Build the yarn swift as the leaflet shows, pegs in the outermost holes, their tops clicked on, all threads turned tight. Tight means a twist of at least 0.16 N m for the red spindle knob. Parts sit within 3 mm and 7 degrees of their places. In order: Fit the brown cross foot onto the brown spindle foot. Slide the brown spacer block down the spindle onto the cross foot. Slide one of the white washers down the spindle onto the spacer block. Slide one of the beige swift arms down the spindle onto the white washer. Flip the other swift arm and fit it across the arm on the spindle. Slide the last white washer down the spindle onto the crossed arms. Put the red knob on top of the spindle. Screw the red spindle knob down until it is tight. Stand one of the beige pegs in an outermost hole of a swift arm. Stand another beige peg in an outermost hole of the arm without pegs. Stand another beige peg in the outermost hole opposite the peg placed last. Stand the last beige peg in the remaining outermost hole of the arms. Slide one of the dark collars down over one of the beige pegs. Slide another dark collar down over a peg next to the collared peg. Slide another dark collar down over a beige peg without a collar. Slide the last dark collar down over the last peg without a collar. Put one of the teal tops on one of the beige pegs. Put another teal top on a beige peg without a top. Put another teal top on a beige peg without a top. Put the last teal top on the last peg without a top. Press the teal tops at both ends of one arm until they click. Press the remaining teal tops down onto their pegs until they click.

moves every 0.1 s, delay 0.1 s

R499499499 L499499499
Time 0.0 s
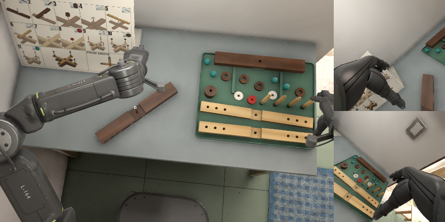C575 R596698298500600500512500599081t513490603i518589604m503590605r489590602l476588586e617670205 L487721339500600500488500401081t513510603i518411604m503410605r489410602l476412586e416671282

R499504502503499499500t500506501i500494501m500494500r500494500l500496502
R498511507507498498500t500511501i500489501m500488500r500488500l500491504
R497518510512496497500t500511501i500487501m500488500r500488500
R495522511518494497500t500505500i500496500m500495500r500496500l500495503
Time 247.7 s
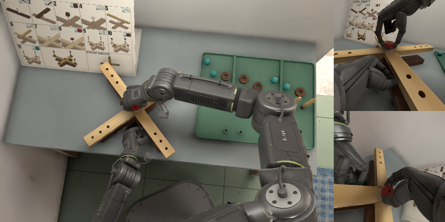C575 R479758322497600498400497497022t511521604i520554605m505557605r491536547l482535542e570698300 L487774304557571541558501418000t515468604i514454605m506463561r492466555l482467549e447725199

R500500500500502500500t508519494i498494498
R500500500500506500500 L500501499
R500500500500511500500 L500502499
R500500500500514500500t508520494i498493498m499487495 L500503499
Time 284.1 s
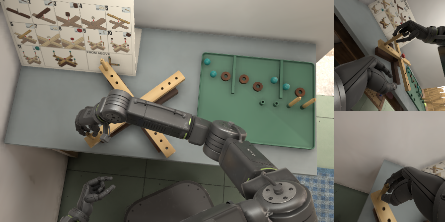C575 R445748299492595469404502529017t513522605i520554606m505549604r492535550l481534545e542711285 L461756261591499540536459416008t512475605i513446606m506463562r492467555l482467550e432708161

Rt500498500i500504500l500500501
Rr500500502l500500501
Rr500498503l501499503
R501492499
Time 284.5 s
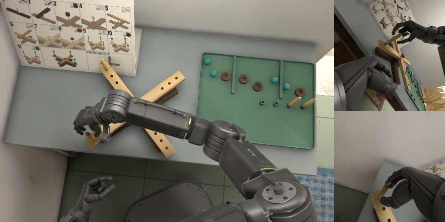C575 R445748299492595469404502529030t513517604i520561605m505560605r492535553l481534547e542711285 L461756261591499540536459416008t512475605i513446606m506463562r492467555l482467550e432708161

R501479499
R505463500e507487519
R512448501500502500500e515478532
R526447504499504500500e529478533
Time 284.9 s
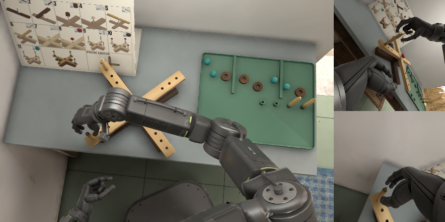C575 R445741299492595469404501529030t513518604i520560605m505560605r492534555l482533550e542710287 L461756261591499540536459416008t512475605i513446606m506463562r492467555l482467550e432708161

R545455507497507501500
R561471510495509502500
R571486511493511503500
R576497512492511503500
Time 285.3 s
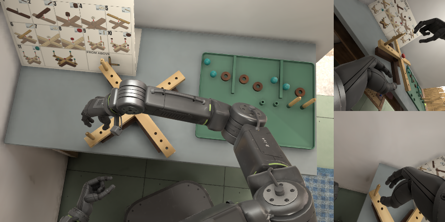C575 R457728301488594467407501537030t513518604i520560605m505560605r492534555l482533550e554705295 L461756261591499540536459416008t512475605i513446606m506463562r492467555l482467550e432708161

R578504513491512504500
R578507513490512505500
R579508513489512505500
R579508513489512506500
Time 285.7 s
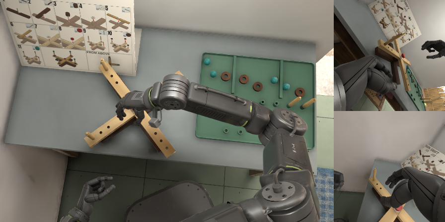C575 R480729305479590461412500548030t513518604i520560605m505560605r492534555l482533550e578705291 L461756261591499540536459416008t512475605i513446606m506463562r492467555l482467550e432708161

R579508513489512506500
R578509513490512506500e568468469
R578509513492512506500e562463468
R577509513493512505500
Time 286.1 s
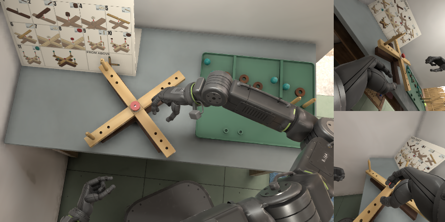C575 R504731309467583455419501559030t513518604i520560605m505560605r492534555l482533550e601697282 L461756261591499540536459416008t512475605i513446606m506463562r492467555l482467550e432708161

R577508512495512504500
R577508512497512502500
R577507512499512501500
R577507512501512499500
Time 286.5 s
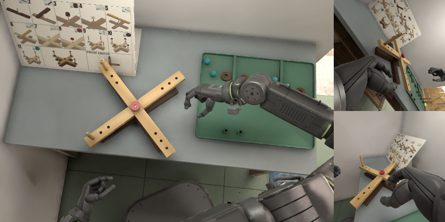C575 R527734313458579455428500569030t513518604i520560605m505560605r492534555l482533550e617684273 L461756261591499540536459416008t512475605i513446606m506463562r492467555l482467550e432708161

R576507512502512497500e524465472
R575508512503512496500e518481465
R575508511504512494500
R576507511505512493500e509504454
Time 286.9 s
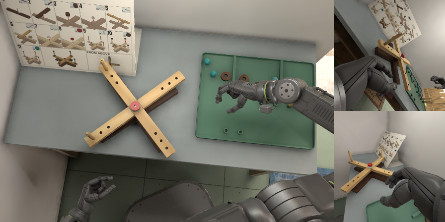C575 R550736317454580462437500578030t513518604i520560605m505560605r492534555l482533550e626672265 L461756261591499540536459416008t512475605i513446606m506463562r492467555l482467550e432708161

R577507511506512491500e503515452
R578507511506513491500e498522454
R577508510505513490500e495523460
R577508510504513491500e495517470
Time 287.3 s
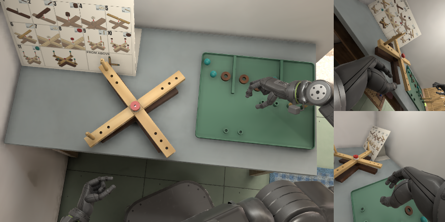C575 R573738322456586474448499585030t513518604i520560605m505560605r492534555l482533550e628675250 L461755261591499540536459416008t512475605i513446606m506463562r492467555l482467550e432708161

R576508510504512491500e496511480
R576509510503512493500e497506490
R575510510502512494500
R566513509501511496500
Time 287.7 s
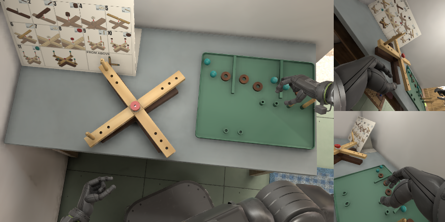C575 R597741326460590483459500591030t513518604i520560605m505560605r492534555l482533550e627680243 L461755261591499540536459416008t512475605i513446606m506463562r492467555l482467550e432708161

R551517507501509497500
R533516504
R518511502
hold
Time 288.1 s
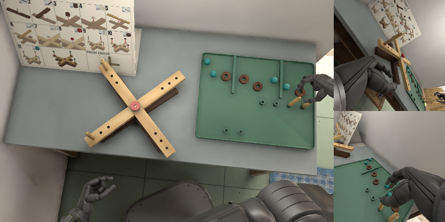C575 R612746328461591487467500595030t513518604i520560605m505560605r492534555l482533550e625682244 L461755261591499540536459416008t512475605i513446606m506463562r492467555l482467550e432708161

hold
hold
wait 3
R498500499
hold
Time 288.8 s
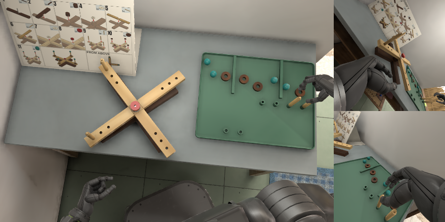C575 R614746328461591487468500595030t513518604i520560605m505560605r492534555l482533550e625683245 L461755261591499540536459416008t512475605i513446606m506463562r492467555l482467550e432708161

hold
hold
hold
R499505500
R498512500
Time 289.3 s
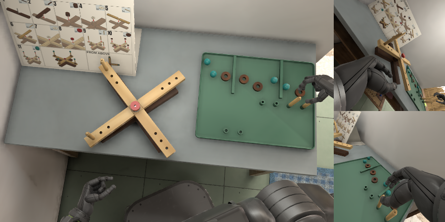C575 R613747328461591487468500595030t513518604i520560605m505560605r492534555l482533550e625683244 L461755261591499540536459416008t512475605i513446606m506463562r492467555l482467550e432708161

R498521500499501500500
R498528500
R499530499
R499528499
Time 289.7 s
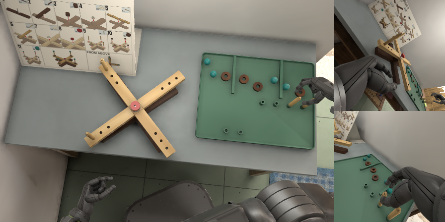C575 R613753328461591487469501595030t513518604i520560605m505560605r492534555l482533550e623686246 L461755261591499540536459416008t512475605i513446606m506463562r492467555l482467550e432708161

R499523499
R499517500
R499511500e498504504
hold
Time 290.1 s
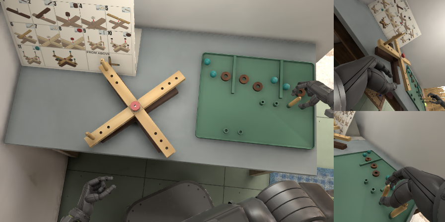C575 R613760328461591487469501595030t513518604i520560605m505560605r492534555l482533550e620690248 L461755261591499540536459416008t512475605i513446606m506463562r492467555l482467550e432708161

hold
hold
hold
Rt500503500i500497500m500498500
Rt500505500i500495500m500496500
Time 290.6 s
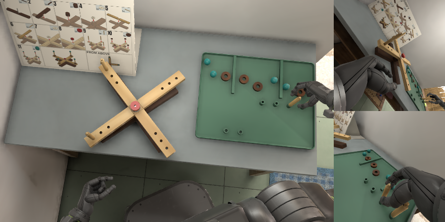C575 R613761328461591487469501595030t513518604i520560605m505560605r492534555l482533550e620690249 L461755261591499540536459416008t512475605i513446606m506463562r492467555l482467550e431708161

Ri500495500m500496500
Rt500504500i500494500m500496500
Rt500504500i500494500m500496500
Rt500504500i500494500m500496500
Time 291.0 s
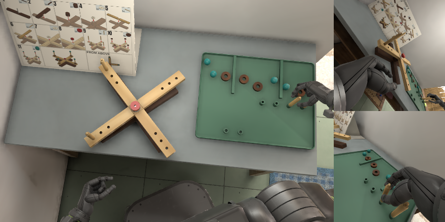C575 R613761328461591487469501595019t513523604i520554606m505555605r492534555l482533550e620690249 L461755261591499540536459416008t512475605i513446606m506463562r492467555l482467550e431708161

Rt500504500i500494500m500496500
Rt500504500i500494500m500496500
Rt500504500i500494500m500496500
Rt500504500i500494499m500495500
